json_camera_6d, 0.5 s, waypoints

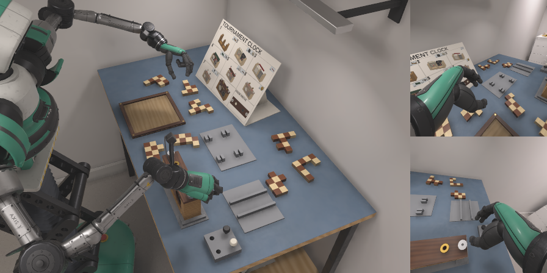R -6 157 1140, 5 41 91, 100 6 -8, 43, tips 15 17 125, 24 74 126, 6 76 126, -10 40 66, -21 39 60. L -98 -248 1525, 19 97 11, -97 17 20, 41, tips 14 -19 125, 24 -75 126, 6 -74 125, -10 -40 66, -21 -39 59. Base. Camera 1096, 0 -71 -70
{"right": {"position": [-0.006, 0.157, 1.140], "rotation": [0.082, -0.911, 0.404, 0.996, 0.056, -0.075], "gripper": 0.043, "thumb": [0.015, 0.017, 0.125], "index": [0.024, 0.074, 0.126], "middle": [0.006, 0.076, 0.126], "ring": [-0.010, 0.040, 0.066], "little": [-0.021, 0.039, 0.060]}, "left": {"position": [-0.098, -0.248, 1.525], "rotation": [-0.172, 0.146, -0.974, -0.966, 0.168, 0.195], "gripper": 0.041, "thumb": [0.014, -0.019, 0.125], "index": [0.024, -0.075, 0.126], "middle": [0.006, -0.074, 0.125], "ring": [-0.010, -0.040, 0.066], "little": [-0.021, -0.039, 0.059]}, "base": [0.000, 0.000, 0.000]}

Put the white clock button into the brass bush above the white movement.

{"right": {"position": [0.077, 0.326, 1.114], "rotation": [0.109, -0.992, 0.061, 0.989, 0.102, -0.108], "gripper": 0.036, "thumb": [0.015, 0.020, 0.124], "index": [0.023, 0.073, 0.125], "middle": [0.007, 0.073, 0.125], "ring": [-0.010, 0.040, 0.067], "little": [-0.021, 0.039, 0.060]}, "left": {"position": [-0.098, -0.249, 1.525], "rotation": [-0.171, 0.146, -0.974, -0.966, 0.168, 0.195], "gripper": 0.041, "thumb": [0.015, -0.019, 0.125], "index": [0.024, -0.075, 0.126], "middle": [0.006, -0.075, 0.125], "ring": [-0.010, -0.040, 0.066], "little": [-0.021, -0.040, 0.059]}, "base": [0.000, 0.000, 0.000]}
